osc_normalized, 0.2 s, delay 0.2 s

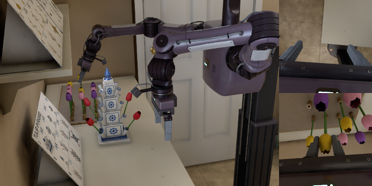R 687 -492 197, 44 -3 -90, 7 100 0, 30. L 445 334 298, 0 0 -100, 0 -100 0, 110. Base. Camera 703 1285 852, -18 -90 -40, -98 21 -5

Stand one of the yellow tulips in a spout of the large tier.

[-0.054, 0.011, 0.264, -0.098, -0.019, 0.352, 0.52, 0.000, 0.000, 0.000, 0.000, 0.000, 0.000, -1.00, 0.000, 0.000, 0.000]
